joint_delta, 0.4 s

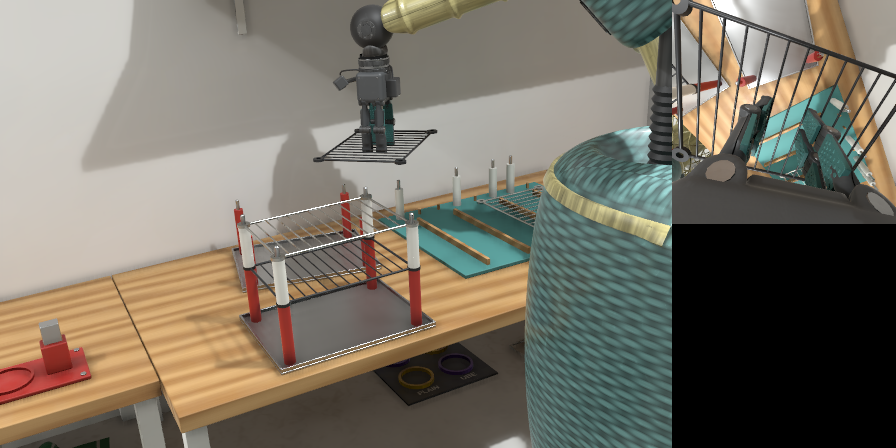R joints 141 23 39 90 -41 -73 3, 785 -144 246, 0 0 -100, 55 -84 0, 41. Torso joints 531. Base. Camera -422 780 651, 78 -52 -36, -58 -81 -8

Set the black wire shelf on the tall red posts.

R474413500425552503663490 B500500500
